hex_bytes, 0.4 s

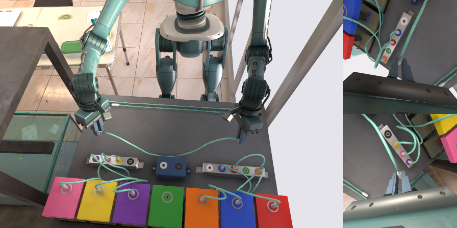R -265 729 389, -4 97 -23, -50 -22 -83, 10. L 239 738 360, -1 95 -31, -21 30 93, 10. Base. Camera 881, -1 85 53, 100 1 0

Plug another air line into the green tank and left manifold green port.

C1985073578EA98A01FFF8165DF73C87FA3D54BFF0800800800
